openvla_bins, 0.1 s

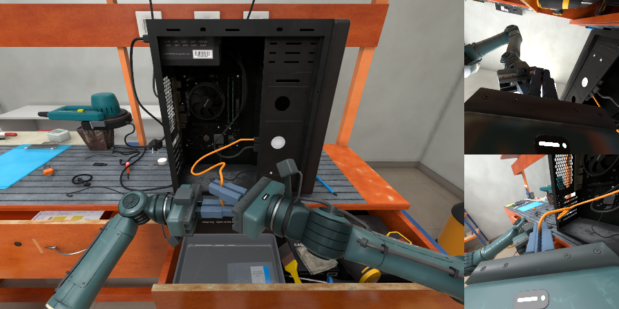R -30 67 436, -83 -25 50, 56 -41 72, 4. L -2 116 460, 100 -1 -9, 7 -53 84, 5. Base. Head 0 29. Camera 1360, 0 -88 -48

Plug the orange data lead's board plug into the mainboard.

128 128 128 128 128 128 47 128 128 128 128 128 128 1 128 128 128 128 128
